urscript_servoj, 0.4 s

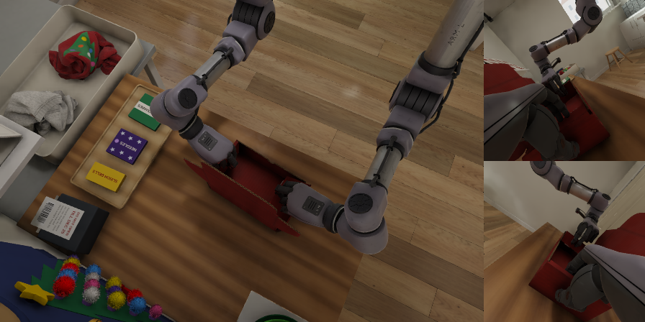R joints 8 -7 94 43 -96 -79, 430 -71 42, 2 23 -97, 6 97 23, 5, tips 14 34 124, 21 54 126, 5 55 125, -12 43 56, -28 40 51. L joints 12 6 91 65 -98 -81, 439 128 62, -1 -35 -94, 3 93 -35, 43, tips 15 -13 124, 23 -70 125, 5 -71 125, -11 -40 66, -27 -37 59. Torso joints 630. Base. Camera 657 148 890, -27 -21 -94, -53 85 -3
servoj([0.1387, -0.1303, 1.6472, 0.7469, -1.6692, -1.3754]) # right
rq_move(241) # right
set_thumb([0.014, 0.034, 0.124]) # right
set_index([0.021, 0.054, 0.126]) # right
set_middle([0.005, 0.055, 0.125]) # right
set_ring([-0.012, 0.043, 0.056]) # right
set_little([-0.028, 0.040, 0.051]) # right
servoj([0.2011, 0.1054, 1.5844, 1.1276, -1.7065, -1.4083]) # left
rq_move(142) # left
set_thumb([0.015, -0.013, 0.124]) # left
set_index([0.023, -0.070, 0.125]) # left
set_middle([0.005, -0.071, 0.125]) # left
set_ring([-0.011, -0.040, 0.066]) # left
set_little([-0.027, -0.037, 0.059]) # left
set_torso([0.630])
set_base([0.000, 0.000, 0.0000])

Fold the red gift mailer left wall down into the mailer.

servoj([0.1361, -0.1316, 1.6383, 0.7461, -1.6627, -1.3814]) # right
rq_move(255) # right
set_thumb([0.015, 0.044, 0.121]) # right
set_index([0.020, 0.045, 0.123]) # right
set_middle([0.005, 0.051, 0.124]) # right
servoj([0.2025, 0.0104, 1.6225, 0.8339, -1.7720, -1.4056]) # left
rq_move(171) # left
set_thumb([0.015, -0.021, 0.123]) # left
set_index([0.023, -0.068, 0.125]) # left
set_middle([0.005, -0.068, 0.124]) # left
set_ring([-0.011, -0.040, 0.064]) # left
set_little([-0.027, -0.038, 0.057]) # left
